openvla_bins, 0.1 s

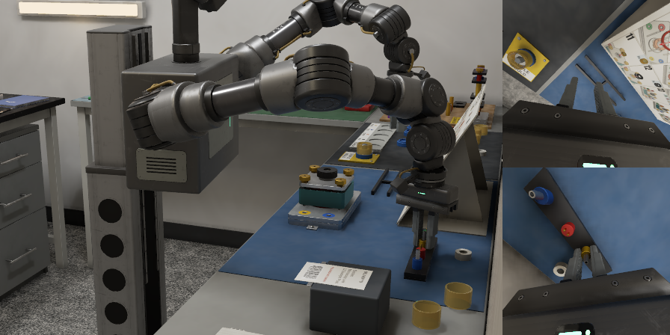R 347 147 1423, 0 96 28, -77 -17 62, 16. L 400 -114 1942, 0 96 28, 24 27 -93, 32. Base. Camera 566, 0 -96 -28

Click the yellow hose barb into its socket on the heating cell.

128 128 128 128 128 128 21 128 128 128 128 128 128 73 128 128 128
